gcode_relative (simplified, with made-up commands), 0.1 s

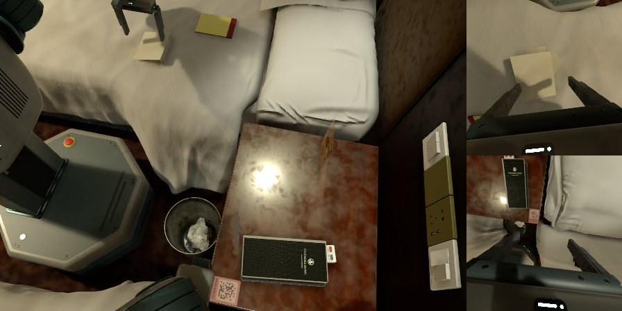R 654 -307 300, 0 0 -100, 0 -100 0, 128. L 207 552 24, 0 0 -100, -100 0 0, 125. Camera 706 -283 904, -8 43 -90, 98 21 1

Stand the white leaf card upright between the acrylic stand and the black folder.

T2 G91 G1 X1.0 Y0.2 Z-2.3 A-0.1 B-0.2 C-0.2 S125.5
